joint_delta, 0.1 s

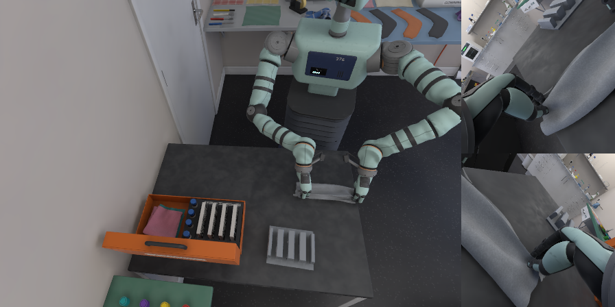R joints 57 16 -48 81 47 -85 69, 568 13 16, 1 0 -100, 96 28 1, 2, tips 13 31 104, 16 46 106, 3 46 105. L joints 89 59 -108 108 54 -63 121, 527 207 16, 0 0 -100, -99 -12 0, 1, tips 12 -32 104, 19 -44 106, 4 -46 105. Torso joints 244. Base. Camera 1118 -35 1010, -54 -25 -80, -32 94 -8

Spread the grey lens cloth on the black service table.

R498501499503494504501534t500482500i502519499m500516500 L494498501499489497508535t501518500i499480499m500483500
